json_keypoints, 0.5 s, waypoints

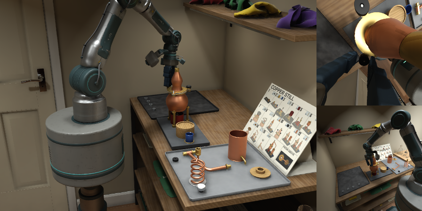R 460 226 229, -14 -10 -99, -76 -63 17, 32. Base. Camera -52 -1567 825, 23 90 -36, 97 -26 -2
{"arm": {"points": [476.0, 238.3, 347.5, 479.5, 242.5, 224.8, 439.7, 209.5, 233.8]}, "base": [0.0, 0.0, 0.000]}

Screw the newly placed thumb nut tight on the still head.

{"arm": {"points": [473.2, 240.4, 347.4, 475.0, 245.4, 224.5, 448.1, 199.7, 234.0]}, "base": [0.0, -0.1, 0.000]}
